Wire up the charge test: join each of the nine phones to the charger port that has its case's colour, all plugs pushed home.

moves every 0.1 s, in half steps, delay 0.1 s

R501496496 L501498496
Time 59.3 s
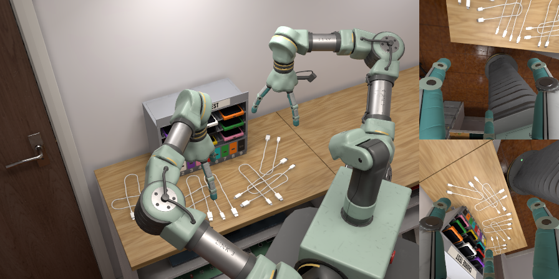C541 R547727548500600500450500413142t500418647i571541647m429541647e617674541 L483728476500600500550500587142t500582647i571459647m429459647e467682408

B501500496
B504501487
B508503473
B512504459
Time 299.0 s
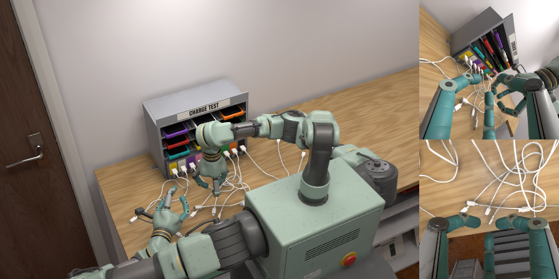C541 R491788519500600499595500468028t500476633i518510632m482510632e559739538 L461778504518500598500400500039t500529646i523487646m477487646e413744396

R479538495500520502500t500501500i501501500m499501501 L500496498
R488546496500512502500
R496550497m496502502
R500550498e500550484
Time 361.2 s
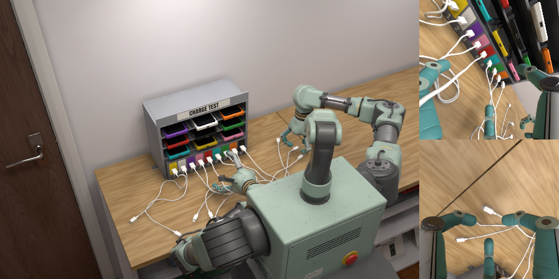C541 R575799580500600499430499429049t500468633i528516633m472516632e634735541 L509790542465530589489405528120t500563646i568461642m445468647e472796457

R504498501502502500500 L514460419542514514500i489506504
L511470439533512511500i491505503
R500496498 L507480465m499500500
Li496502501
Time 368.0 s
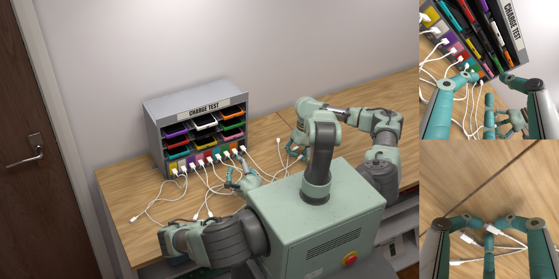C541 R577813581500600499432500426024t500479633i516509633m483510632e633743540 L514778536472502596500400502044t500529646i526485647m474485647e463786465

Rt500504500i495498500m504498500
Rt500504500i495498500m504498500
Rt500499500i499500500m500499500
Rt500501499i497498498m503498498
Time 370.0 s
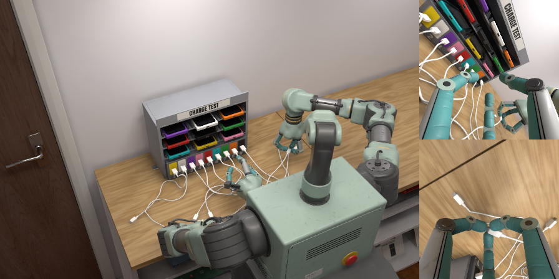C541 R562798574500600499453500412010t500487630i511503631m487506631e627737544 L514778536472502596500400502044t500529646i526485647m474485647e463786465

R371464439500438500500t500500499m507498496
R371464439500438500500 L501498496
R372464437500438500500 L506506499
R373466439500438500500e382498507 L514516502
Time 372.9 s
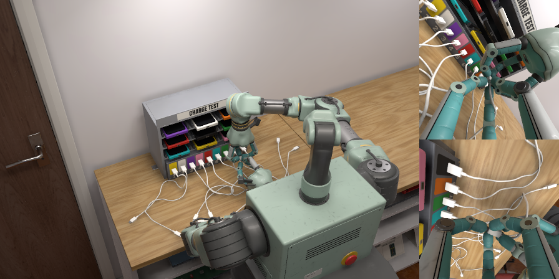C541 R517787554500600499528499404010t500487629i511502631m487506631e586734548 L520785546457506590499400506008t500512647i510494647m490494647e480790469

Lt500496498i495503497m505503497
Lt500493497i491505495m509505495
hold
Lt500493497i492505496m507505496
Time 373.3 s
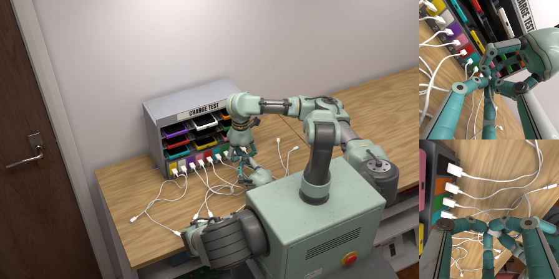C541 R517787554500600499528499404010t500487629i511502631m487505631e586734548 L520785546457506590499400506003t500510647i508495646m493496646e480790469

Lt500493496i491506495m508505495
Lt500492495i490507494m509506494
Lt500491495i489507493m510506493
Lt500490495i488508493m511507493
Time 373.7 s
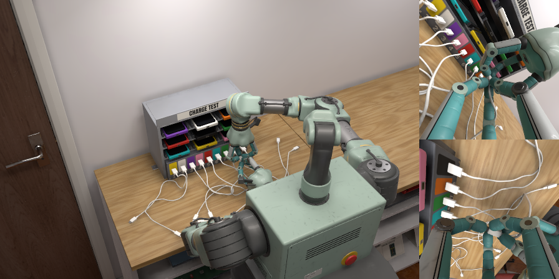C541 R517787554500600499528499404010t500487629i511502631m487505631e586734548 L520785546457506590499400506002t500510646i508495646m494496646e480790469

L498496498502500500500t500489495i487509492m512508493
Lt500489494i486509491m513508492
Lt500488494i485510490m514509491
Lt500487493i483510489m515509490
Lt500486492i482511488m516510489
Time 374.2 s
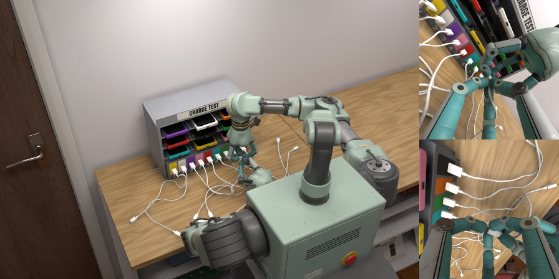C541 R517787554500600499528499404010t500487629i511502631m487505631e586734548 L520785546457506590499400506002t500509646i508495647m494496646e480790469

Li481511487m517510488
Lt500485491i481512486m518511487
Lt500484491i480513485m519512486
Lt500483490i479513484m520512485
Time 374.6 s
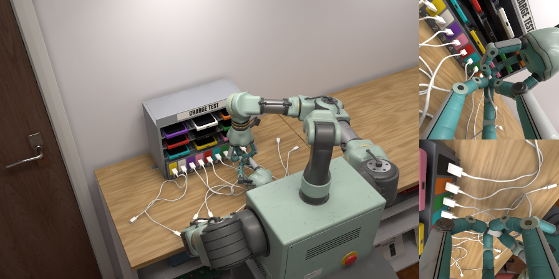C541 R517787554500600499528499404010t500487629i511502631m487505631e586733548 L520785546457506590499400506002t500509646i508495647m494496646e480790469

hold
hold
Ri494500497m506499497
Ri497500499m503499499
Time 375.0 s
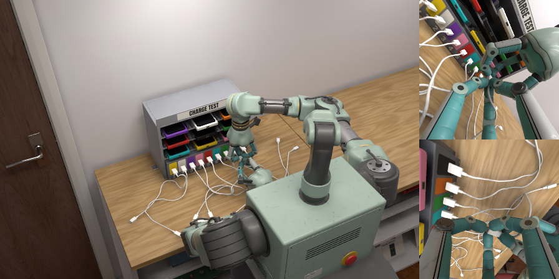C541 R517787554500600499528499404010t500487629i511502631m487505631e586733548 L520785546457506590499400506001t500508646i508494647m494496646e480790469

Rt500499500i501500500m499500500
Rt500498500i502501500m499501500
Rt500497500i503502500m498502500
Rt500496500i503503500m497502500
Rt500490502i509507501m492506501
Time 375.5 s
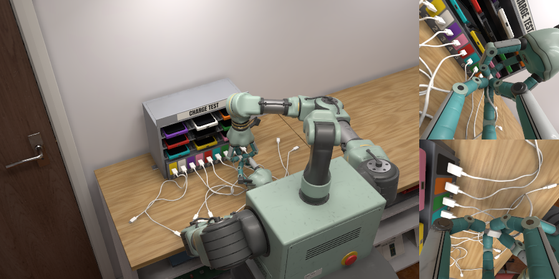C541 R517787554500600499528499404015t500484629i513503631m485506631e586734548 L520784546457505590499400505001t500508646i508494647m494496646e480790469

Ri509508501m492507501
Rt500494503i507507502m495505501
Rt500497502
hold
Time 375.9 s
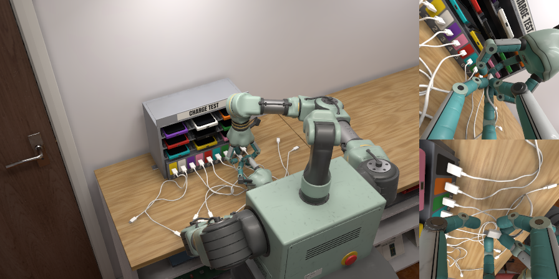C541 R517787554500600499528499404034t500475631i521511632m477512632e586734548 L520784546457505590499400505001t500508646i508494647m494496646e480790469

hold
Ri501501500
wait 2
L498498498500502500500
L498500500500506498500
L496502499502512498500e464480509
L494502501505518497500
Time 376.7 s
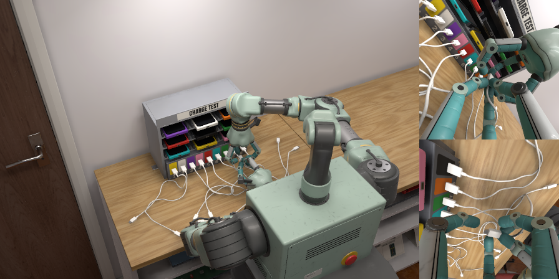C541 R517787554500600499528499404036t500474632i523513633m477512632e586734548 L520785546458505590499400505001t500508646i508494647m494496646e479790469

L492502501505518497500
L494502499504516499500
L496502499502512498500
hold
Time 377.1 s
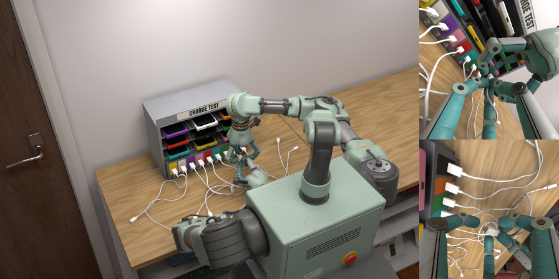C541 R517787554500600499528499404036t500474632i523513633m477512632e586734548 L519785547466504594498400503001t500508646i508494647m494496646e473787470

hold
hold
hold
R500492498510502497500t500505500i495498500m504498500
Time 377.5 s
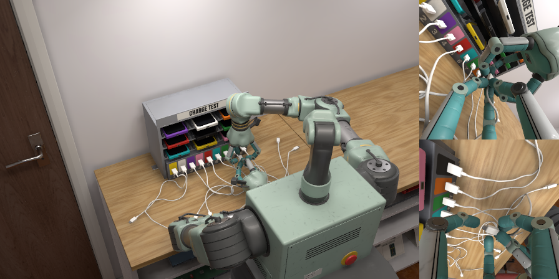C541 R517787554500600499528499404036t500474632i523513633m477512632e586734548 L519786547469504595497400503001t500508646i508494647m494496646e471786470

R498490498517502496500
R498490498519500497500
R499492496t500503501i496497500m504498501
Rt500503501i496497500m504498501
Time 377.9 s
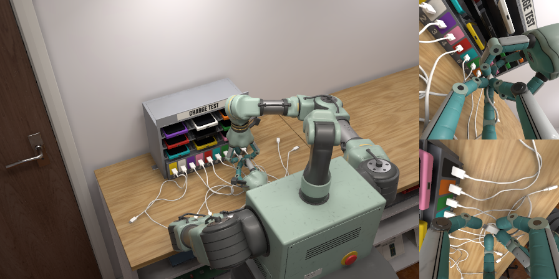C541 R517786554502600507528506404026t500479632i518511633m481510632e585732548 L519786547469504595497400503001t500508646i508494647m494496646e471786470

R498496498502500500500t500503500i496497500m504498500
Rt500504500i495498500m505497500
Rt500504500i495498500m505497500
Rt500504500i495498500
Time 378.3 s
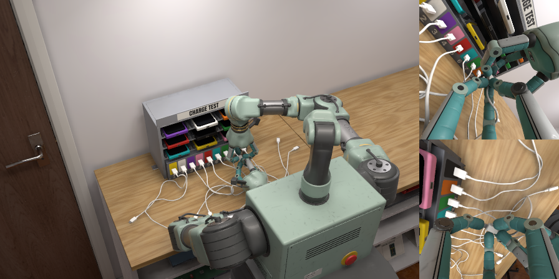C541 R516786554502600508528507404017t500483633i514508633m486508633e585732548 L519786547469504595497400503001t500508646i508494647m494496646e471786470

Rt500499500i500500499
Rt500501498i496498497m503499497
Rt500503497i494496495m506497495
Ri494497496m505498496
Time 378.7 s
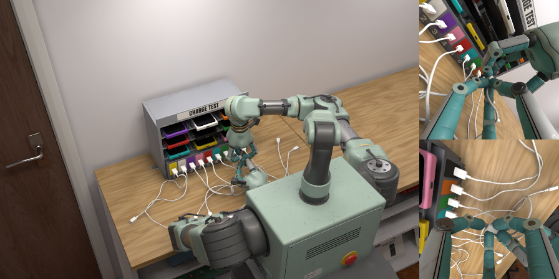C541 R516786554502600508528507404015t500484632i514507633m487507633e585732548 L519786547469504595497400503001t500508646i508494647m494496646e471786470

hold
Rt500502500
hold
Rt500501500i493498496 Lt500485491i479513485
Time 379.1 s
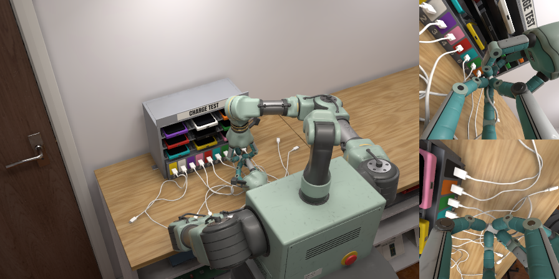C541 R516786554502600508528507404014t500485632i514507633m487507633e585732548 L519786547469504595497400503001t500508646i508494647m494496646e471786470

Lt500492494i487509490m512507491
Lt500507499i502500497m496498498
Lt500516501i513494500m485492501
Lt500518501i516492500m483490501
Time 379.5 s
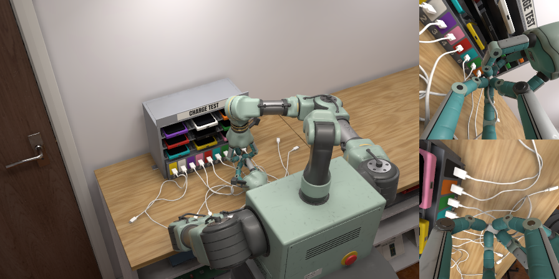C541 R516786554502600508528507404014t500485632i513507633m487506633e585732548 L519786547469504595497400503004t500511645i508494645m493496644e471786470

Rt500502499i494498497m505498497 Li515492502m485492502
Lt500505500i507496501m493496501
hold
hold
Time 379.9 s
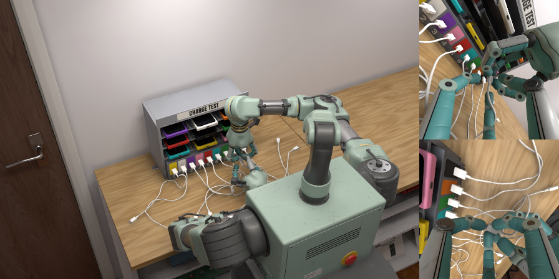C541 R516786554502600508528507404014t500485632i513506633m487506633e585732548 L519786547469504595497400503037t500527646i523487647m477487647e471786470

hold
Li499500500
hold
L501496496
L501498492506502499500
L502502486512502498500
L503506480521504497500
L506508475525504495500
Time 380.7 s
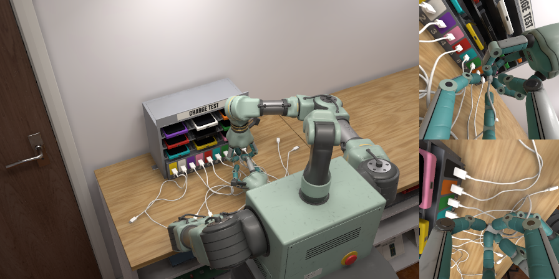C541 R516786554502600508528507404014t500485632i513506633m487506633e585732548 L519786546469501595497400500037t500527646i522487646m477487647e470786470

L506508475525504495500
L505506477523504495500
hold
L501502490
